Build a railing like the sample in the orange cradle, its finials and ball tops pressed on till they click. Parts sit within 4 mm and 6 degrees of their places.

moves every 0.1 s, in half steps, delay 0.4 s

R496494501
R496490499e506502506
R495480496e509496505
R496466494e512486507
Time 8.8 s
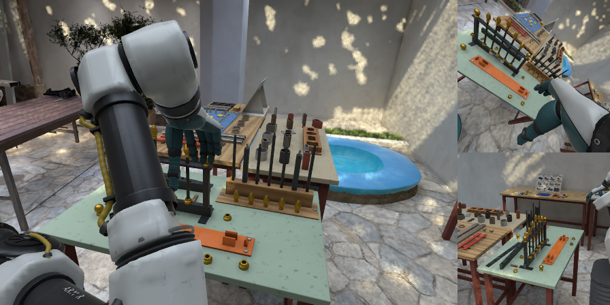C523 R484557362500600500524500597096t515488623i521606624m504606625r487607622l472604602e490565282

R493454495503500499500e518474509
R494446498e507454498
R494438500e480424474
R496438499e479420471
R494444500e496440488
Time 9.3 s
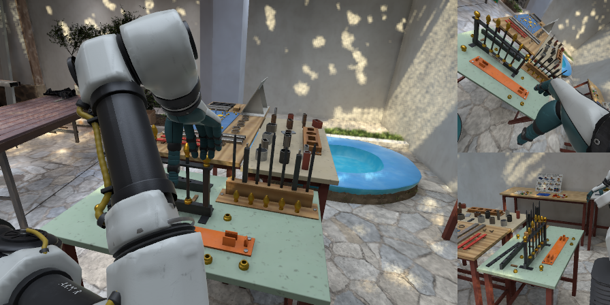C523 R484553361500600500524500597096t515488623i521606624m504606625r487607622l472604602e490563282

R495450502e514460503
R497452503e516460504
R497450503e511456500
R497448501e507452498
R496452501e514460503
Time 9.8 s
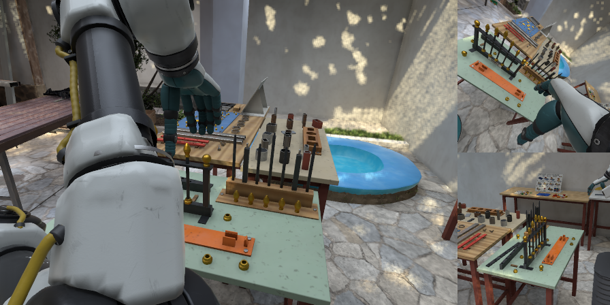C523 R483540360500600501523499597096t515488623i521606624m504606625r487607622l472604602e486545276

R495452502e508458501
R496452505e505454498
R498450506e503450497
R497454503e508458501
R497456503e506458500
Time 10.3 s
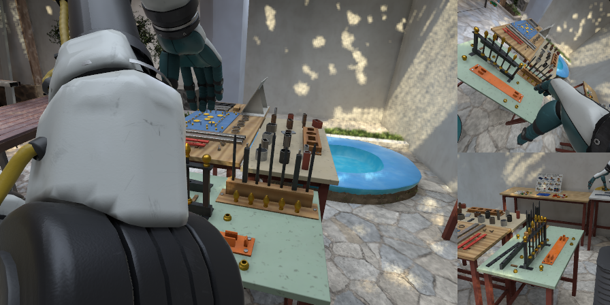C523 R483529360500600501523499597096t515488623i521606624m504606625r487607622l472604602e487532275

R496458505e506460500
R496456505e501454496
R496454505500500500500e501454498
R496456505e508458503
R496464505e528482517
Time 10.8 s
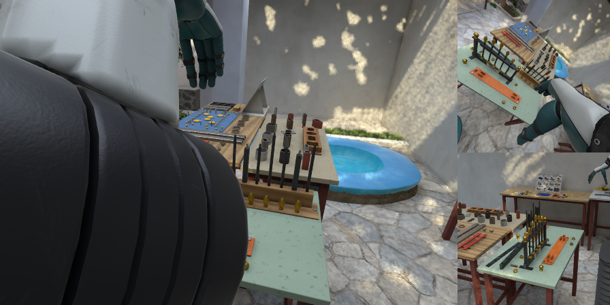C523 R484518361500600501523499597096t515488623i521606624m504606625r487607622l472604602e486519273

R498474506498500499500e538506529
hold
hold
hold
hold
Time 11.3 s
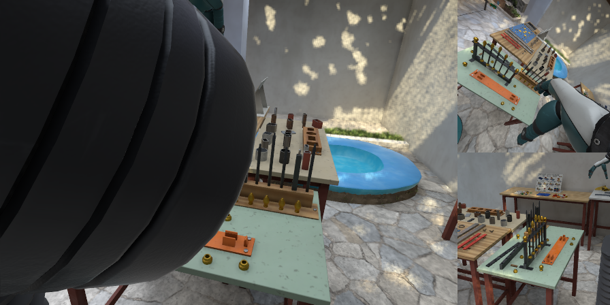C523 R483509361500600501523499597096t515488623i521606624m504606625r487607622l472604602e486507271

hold
hold
hold
R502490507502502501500
R507486509504504499500
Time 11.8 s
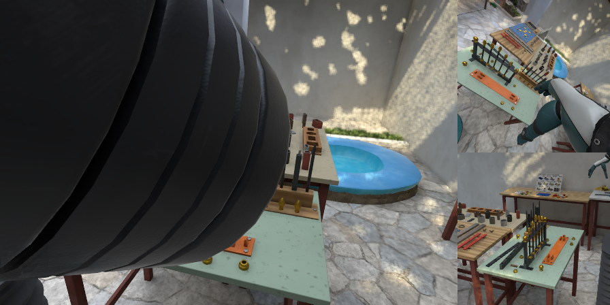C523 R484509361500600500523500597096t515488623i521606624m504606625r487607622l472604602e489508274

R517478511507506498500
R528472510511508498500
R538466512513512498500
R548462515517514500500
R558458515518518498500
R567456514522522499500
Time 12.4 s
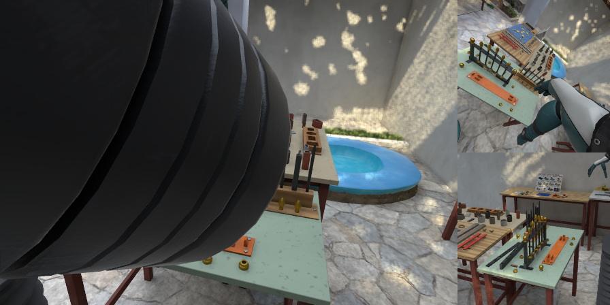C523 R486507362501600503526497597096t515488623i521606624m504606625r487607622l472604602e490508274

R579454510523526500500
R588456509525528503500
R596460505522532504500
R604464502524536504500
R608470497523540506500
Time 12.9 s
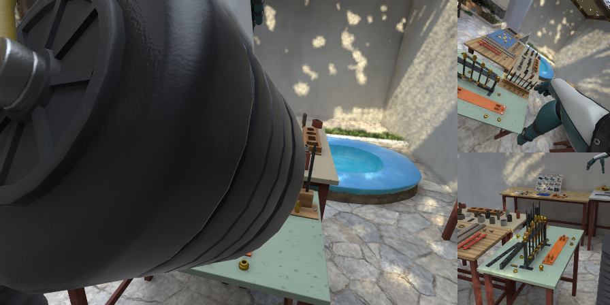C523 R500499365503598517539483591096t515488623i521606624m504606625r487607622l472604602e494513279

R612480496522542510500
R616492491519544513500
R617506487518546515500
R616520487515548516500e520546580
R610534489513548517500e514538578
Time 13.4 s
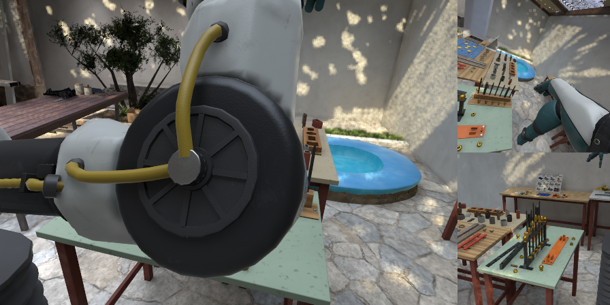C523 R525490366506593537563468571096t515488623i521606624m504606625r487607622l472604602e500523290

R603546491508550520500e509534569
R593558489503550522500e505532568
R580568491500548523500e501528568
R568576495496548522500e498526570
R554582498492546523500
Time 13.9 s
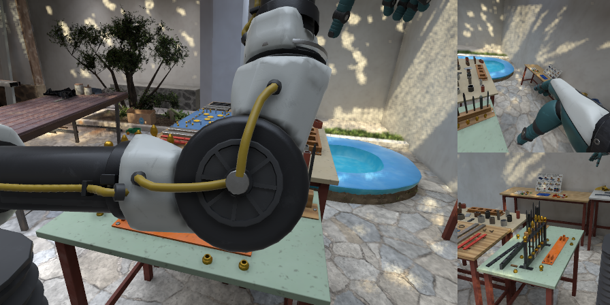C523 R555494363510588547589471536096t515488623i521606624m504606625r487607622l472604602e503531304

R542582502488544521500
R528580504486542521500
R517578506482538519500
R505572508481536518500
R498564512479532516500
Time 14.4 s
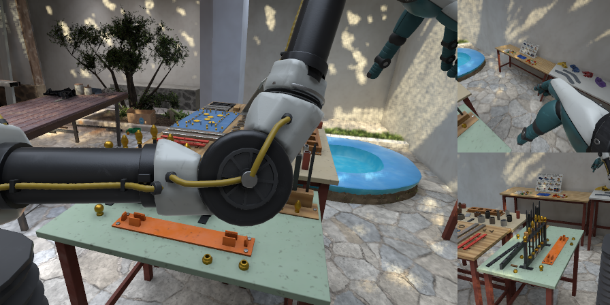C523 R575512361510590543599490496096t515488623i521606624m504606625r487607622l472604602e504537321

R491558514478530513500
R484550514477526511500
R481542512477522511500
R478534513479518510500
R479526511481516506500
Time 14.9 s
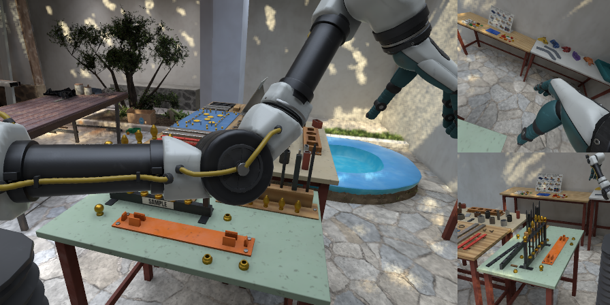C523 R579531363506596528594504465096t515488623i521606624m504606625r487607622l472604602e500541337

R479520511483514505500
R481514510486512503500
R484510509489508502500
R485506505489506500500
R489502502493504502500
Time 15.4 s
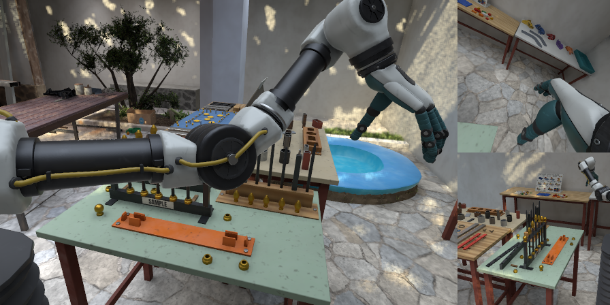C523 R575543366501600509585504447096t515488623i521606624m504606625r487607622l472604602e496543348

hold
R496498499
hold
hold
hold
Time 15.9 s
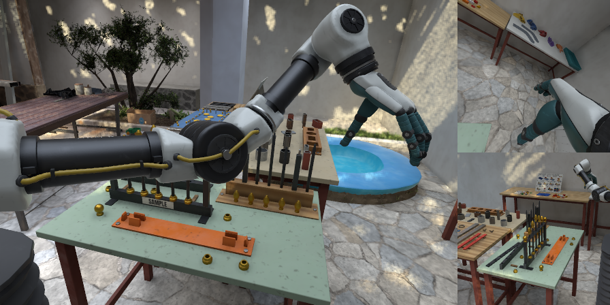C523 R572546368499600499581500441096t515488623i521606624m504606625r487607622l472604602e493543354

hold
hold
R493494495
R491492495
R493492495
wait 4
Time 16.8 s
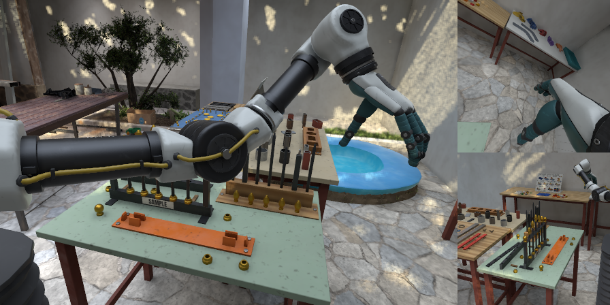C523 R572546368498600499581500441096t515488623i521606624m504606625r487607622l472604602e493543353

Ri501500500m501500500r500484501l500495502
Ri502500500r500456492l502471507
Rm502500500r502437465l506442492
Ri502500500r503451448l507441464
Rr502477456l505465455
Rl501492466
Rr500500495l500500486
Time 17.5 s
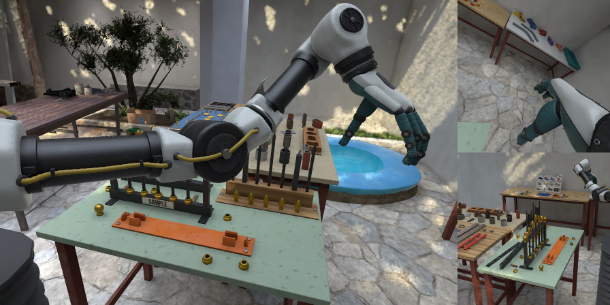C523 R572545368498600499581500441096t515488623i522605624m505606625r487589622l472596606e493543354

Rr500500498l501500495
Rr500500498l501500497 B501503499
B502510496
Rr500500498l500500499 B504518493
B506527490
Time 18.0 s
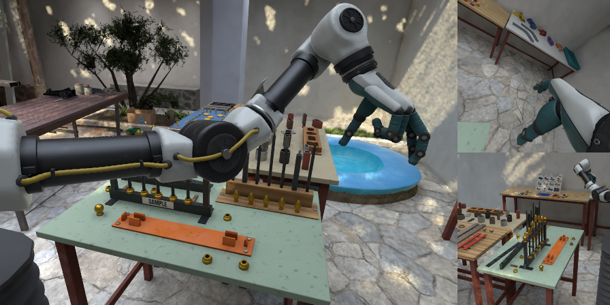C523 R572545368498600499581500441096t515488623i524605624m506606625r490540569l478539563e493543354

B509535487
B511543483
B513549480
B514556478
B515560477
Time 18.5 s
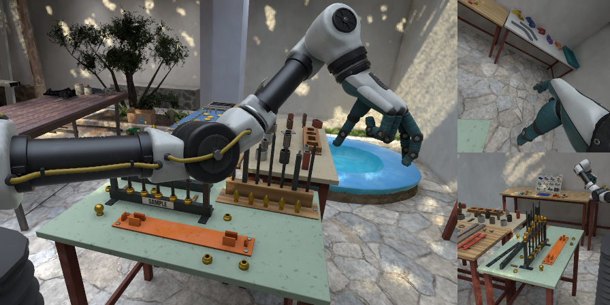C523 R567545367498600499580501439096t515488623i524605624m506606625r490540567l479539560e488543355

B516564475
B518568473
B519571472
B519573472
B519573472
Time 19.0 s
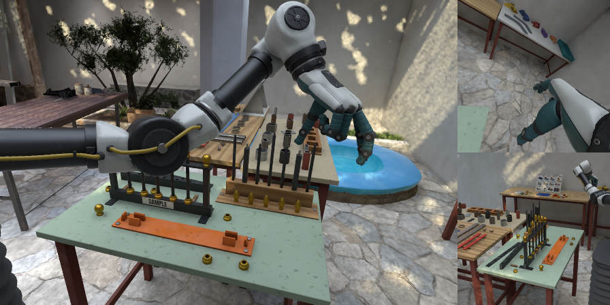C523 R546545366498600499575500434096t515488623i524605624m506606625r490540567l479539560e467543359

B519572472
B518570472
B517567473
B516564475
B515559477
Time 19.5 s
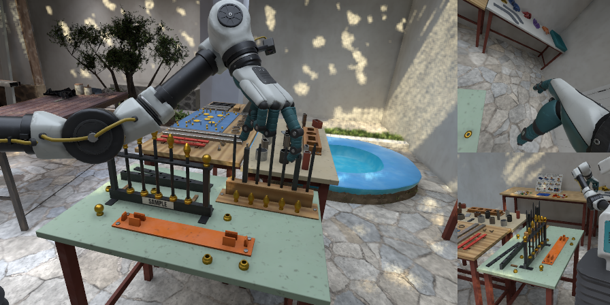C523 R517545368498600499568500427096t515488623i524605624m506606625r490540567l479539560e438543369

B513553479
B512546482
B510539485
B508533487
B506524490
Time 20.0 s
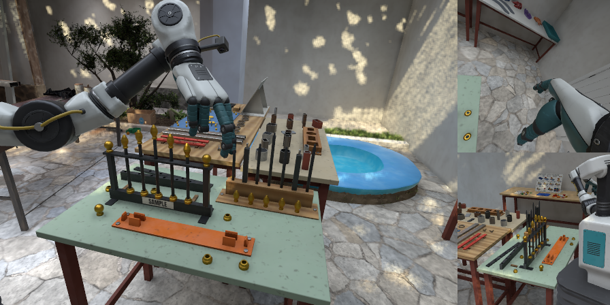C523 R491545371498600499561500421096t515488623i524605624m506606625r490540567l479539560e412543379

B504516494
hold
hold
hold
hold
